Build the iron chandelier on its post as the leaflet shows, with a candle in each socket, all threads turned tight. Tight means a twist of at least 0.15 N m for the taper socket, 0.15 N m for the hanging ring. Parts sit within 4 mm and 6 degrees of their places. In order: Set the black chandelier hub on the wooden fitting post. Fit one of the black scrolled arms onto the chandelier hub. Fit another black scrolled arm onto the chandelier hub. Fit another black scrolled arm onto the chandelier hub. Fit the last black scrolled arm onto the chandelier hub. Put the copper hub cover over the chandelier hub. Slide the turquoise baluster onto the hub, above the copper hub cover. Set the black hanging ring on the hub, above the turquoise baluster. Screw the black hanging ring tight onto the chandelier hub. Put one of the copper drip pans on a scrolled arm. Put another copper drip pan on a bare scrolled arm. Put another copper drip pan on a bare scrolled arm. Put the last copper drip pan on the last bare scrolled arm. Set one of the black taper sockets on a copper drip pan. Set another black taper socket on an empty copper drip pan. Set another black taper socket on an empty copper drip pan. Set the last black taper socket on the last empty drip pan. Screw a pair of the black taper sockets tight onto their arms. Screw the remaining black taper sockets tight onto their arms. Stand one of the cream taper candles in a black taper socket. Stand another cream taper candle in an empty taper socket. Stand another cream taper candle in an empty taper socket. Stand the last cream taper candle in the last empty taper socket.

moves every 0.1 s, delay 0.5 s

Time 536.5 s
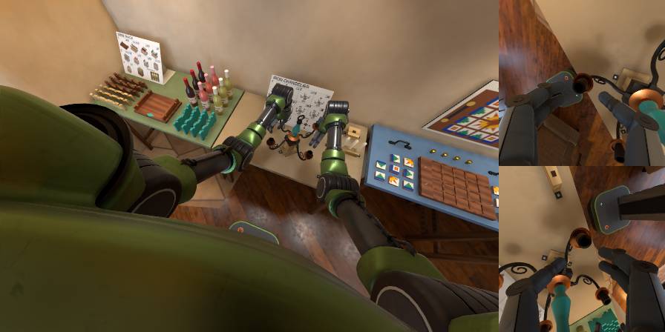C565 R588689371482595477442470424048t500467646i512532647m488532647e570630286 L535689393475596485581530550049t500534645i512468646m488468647e489630319

B544500500
B541500500
B536500500
B530500500
B523500500
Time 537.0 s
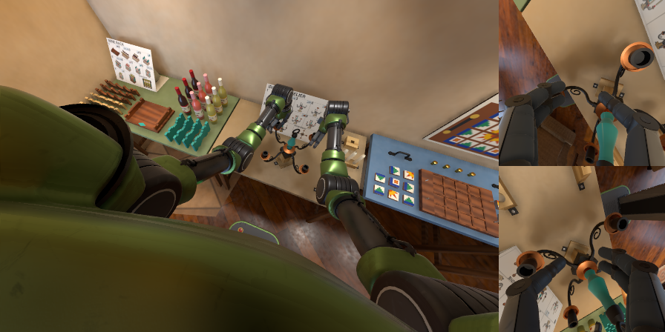C565 R587689370482595477442470424048t500467646i512532647m488532647e569631284 L535689392475596485581529550049t500534645i512468646m488468647e488631317

B515500500
B507500500
hold
hold
hold
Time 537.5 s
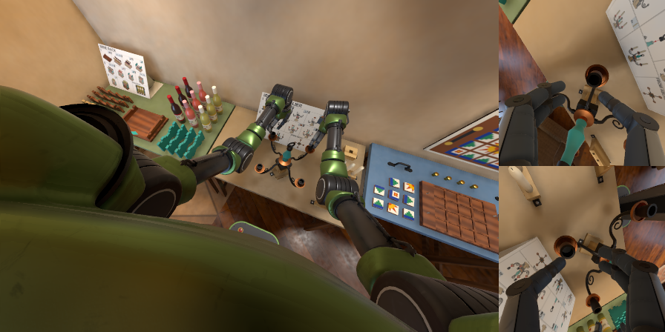C566 R587689369482595476442470424048t500467646i512532647m488532647e568631282 L534689391474595485581530550049t500534645i512468646m488468647e487631316

hold
hold
R500509502 L500509502
R500517503 L500516502
R499521504 L499520502
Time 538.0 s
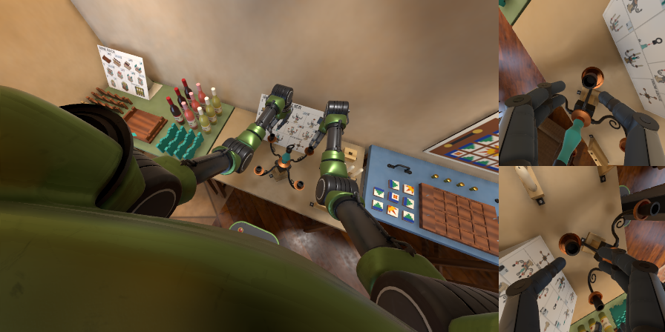C565 R587688370482596477442470424048t500467646i512532647m488532647e569631285 L535688392475596485581529550049t500534645i512468646m488468647e488631318

R499520504 L499519502500499499500
R499513502501499499500 L499513502
hold
hold
R500500499500500500500
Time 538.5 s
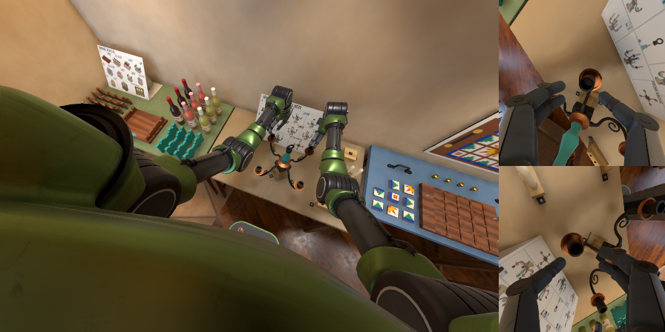C565 R587693371482595476442470424048t500467646i512532647m488532647e569630285 L535693392474595485581530550049t500534645i512468646m488468647e488630318

hold
L500499498
hold
hold
hold
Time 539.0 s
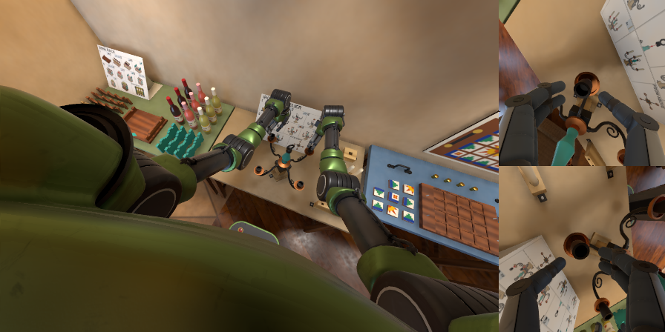C565 R587697372483596477443471424048t500467646i512532647m488532647e569629286 L535697393475596484581529551049t500534645i512468646m488468647e488629319

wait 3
L500499498
hold
hold
R499507494t500502500i500498500m500498500 L498508495500501500500t500498500i500501500m500502500
R499516491t500506499i500495499m500495499 L496516492t500492499i500506499m500506499
R499522491t500502500i500498500m500498500 L496522492t500498500i500502500m500502500
R500522495 L498522494t500492498i500507499m500507498
R500515497t500498500 L499516497t500502501i500499501m500499501
hold
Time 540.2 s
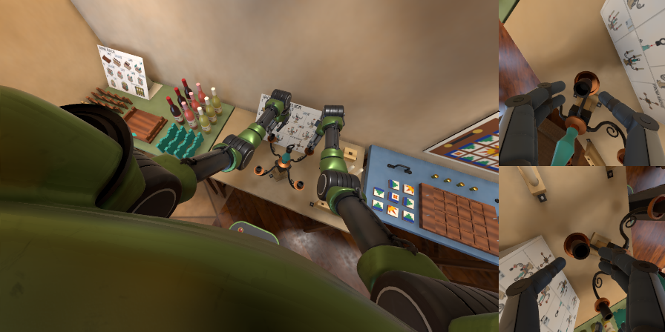C565 R588697372482596476442471424048t500467646i512532647m488532647e569629287 L535697393475596484581529551049t500534645i512468646m488468647e488630319

Rt500499500 Lm500497501
hold
R499499498 Lt500501500
hold
Rt500505500i500495500m500495500 Lt500495500i500505500m500505500
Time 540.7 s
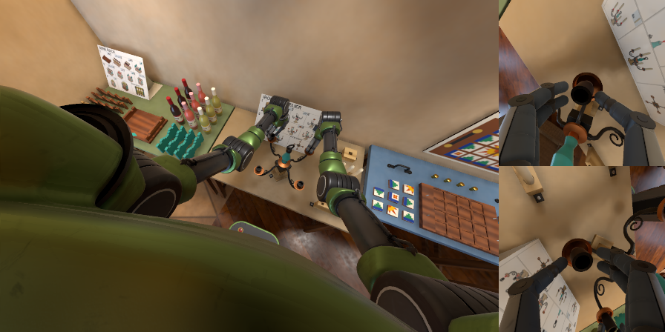C565 R588704370482595476443470424043t500470645i512530647m488530647e569629286 L534705391475596484581529550038t500528645i512472646m488473646e488630319

hold
Ri500495500m500495500 Lt500495500i500505500m500505500
Rt500505500i500495500m500495500 Lt500495500i500506500m500505500
Rt500505500i500495500m500495500 Lt500495500i500505500m500505500
Ri500495500m500495500 Lt500495500i500506500m500505500
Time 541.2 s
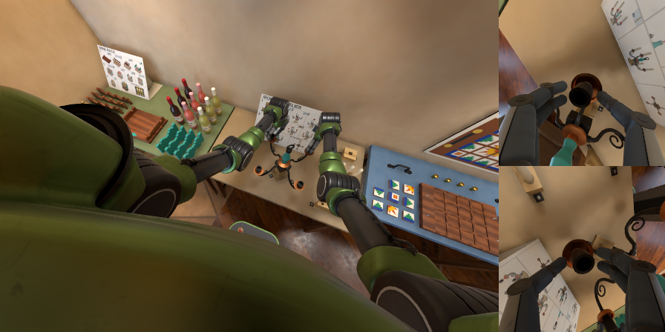C565 R588705370482596476442471424044t500469645i512530647m488530647e569629286 L534705391475596485581529550043t500531646i512470647m488471647e488630319

Rt500505500i500495500m500495500 Lt500494500i500506500m500505500
Rt500499500i500495500m500495500 Lt500500499i500501500m500505500
Rt500499500i500500499m500495500 Lt500498499i500502499m500501499
Rt500505499i500496499m500496499 Lt500489496i500509497m500507497
Rt500516494i500490496m500491496 Lt500480492i500515494m500513495
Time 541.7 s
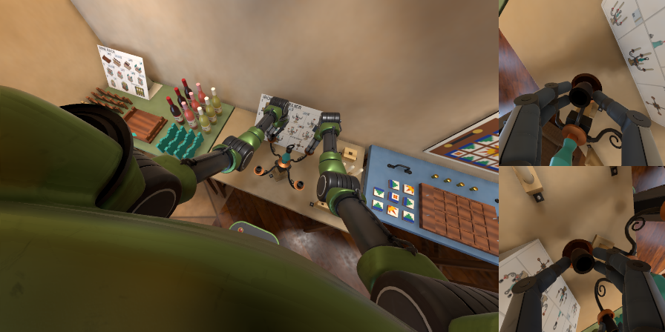C565 R588705370482596476442471424028t500477645i512522647m488522647e569629286 L534705391475596485581529550028t500523646i512478647m488478647e488630318

Rt500525490i500483494m500485494 Lt500474488i500520492m500518493
R500499499500508500500t500522491 L500498498500508500500t500475489
R500498498500521500500t500520492m500485494 L500498498500521500500t500477490i500520492
R500498497500539500500i500483494m500484494 L500498497500539500500
R501498496500556500500t500520492 L499498496500555500500
R501499495500567500500t500521491i500481493m500483493 L499498496500567500500
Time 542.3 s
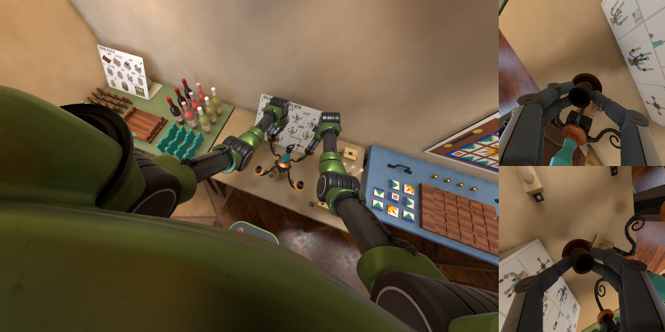C565 R587705370482596476442471424022t500479645i512520646m488518646e569629286 L534705391475596484581529550022t500520644i512480647m488482646e488630318

R500499495500573499500t500522490m500482493 L499498496500573500500
R499499495500575499500 L499498496500575499500
R498499495499575499500 L498498497500576499500
R498499496499575500500 L498498497499576499500
R497499496499575500500 L497498498499576500500
